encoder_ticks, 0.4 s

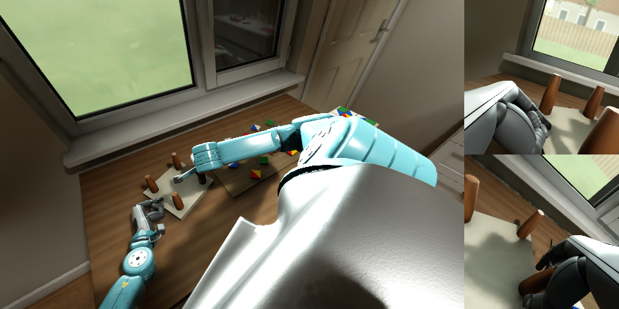R joints 23 61 -44 123 16 -85 90, 417 -348 847, 0 0 -100, 79 -61 0, 42, tips 15 18 124, 21 75 125, 4 75 125. L joints 37 -6 -75 56 -62 -21 163, 485 -205 811, 17 -87 -46, -98 -11 -16, 0, tips 21 -44 80, 17 -50 125, 6 -43 74. Torso joints 328. Base. Head -57 47. Camera 102 -67 1384, 37 -58 -73, -84 -54 0
2312,2737,1547,3444,2233,1079,3068,42,15,18,124,21,75,125,4,75,125,2475,1985,1199,2683,1346,1810,3906,0,21,-44,80,17,-50,125,6,-43,74,328,0,0,2048,1394,2578

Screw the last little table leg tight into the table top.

2332,2753,1574,3482,2276,1024,3064,42,15,18,124,21,75,125,4,75,125,2474,1984,1199,2666,1345,1812,3908,0,22,-45,81,14,-60,126,6,-43,74,327,0,0,2048,1394,2578
